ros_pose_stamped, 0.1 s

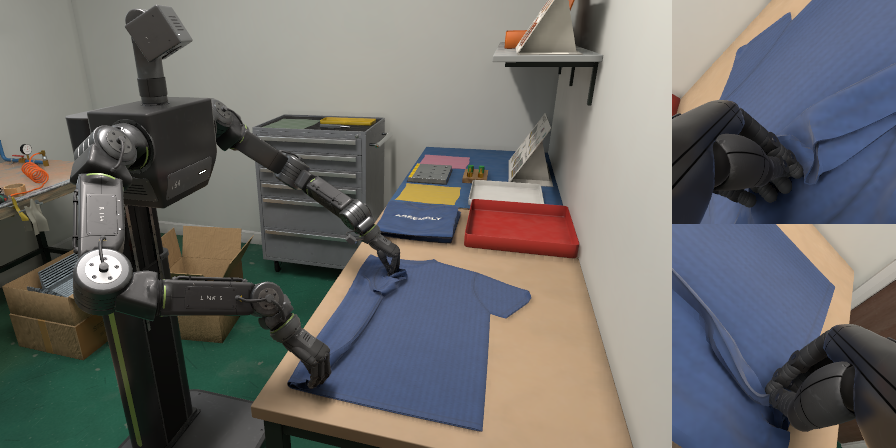R 543 -256 823, 1 0 -100, 100 0 1, 0, tips 14 42 101, 19 48 106, 4 45 105, -11 40 102, -23 42 92. L 590 245 819, 5 0 -100, -100 0 -5, 0, tips 11 -49 101, 18 -43 106, 3 -39 105, -10 -39 102, -23 -40 92. Base. Camera 855 -1033 1496, -29 88 -37, 95 31 -2
right_pose: {position: {x: 0.5429, y: -0.2559, z: 0.8227}, orientation: {x: 0.709, y: 0.706, z: 0.001, w: 0.003}}
right_gripper: {position: 0.0000}
right_thumb: {thumb_x: 0.0143, thumb_y: 0.0422, thumb_z: 0.1009}
right_index: {index_x: 0.0194, index_y: 0.0479, index_z: 0.1061}
right_middle: {middle_x: 0.0038, middle_y: 0.0449, middle_z: 0.1048}
right_ring: {ring_x: -0.0108, ring_y: 0.0399, ring_z: 0.1022}
right_little: {little_x: -0.0232, little_y: 0.0420, little_z: 0.0916}
left_pose: {position: {x: 0.5896, y: 0.2447, z: 0.8188}, orientation: {x: -0.706, y: 0.708, z: -0.020, w: 0.018}}
left_gripper: {position: 0.0000}
left_thumb: {thumb_x: 0.0115, thumb_y: -0.0488, thumb_z: 0.1013}
left_index: {index_x: 0.0182, index_y: -0.0427, index_z: 0.1055}
left_middle: {middle_x: 0.0033, middle_y: -0.0389, middle_z: 0.1054}
left_ring: {ring_x: -0.0103, ring_y: -0.0386, ring_z: 0.1024}
left_little: {little_x: -0.0235, little_y: -0.0399, little_z: 0.0919}
base: {forward: 0.0000, left: 0.0000, turn_left: 0.000}

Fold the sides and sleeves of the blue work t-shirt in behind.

right_pose: {position: {x: 0.5429, y: -0.2559, z: 0.8226}, orientation: {x: 0.709, y: 0.706, z: 0.001, w: 0.003}}
right_thumb: {thumb_x: 0.0169, thumb_y: 0.0640, thumb_z: 0.0868}
right_index: {index_x: 0.0160, index_y: 0.0281, index_z: 0.0967}
right_middle: {middle_x: 0.0041, middle_y: 0.0367, middle_z: 0.1007}
right_ring: {ring_x: -0.0108, ring_y: 0.0398, ring_z: 0.1022}
right_little: {little_x: -0.0231, little_y: 0.0420, little_z: 0.0916}
left_pose: {position: {x: 0.5895, y: 0.2455, z: 0.8251}, orientation: {x: -0.706, y: 0.708, z: -0.024, w: 0.023}}
left_thumb: {thumb_x: 0.0145, thumb_y: -0.0493, thumb_z: 0.0993}
left_index: {index_x: 0.0172, index_y: -0.0378, index_z: 0.1030}
left_middle: {middle_x: 0.0038, middle_y: -0.0399, middle_z: 0.1044}
left_ring: {ring_x: -0.0103, ring_y: -0.0431, ring_z: 0.1023}
left_little: {little_x: -0.0239, little_y: -0.0459, little_z: 0.0924}
base: {forward: 0.0002, left: -0.0001, turn_left: 0.000}
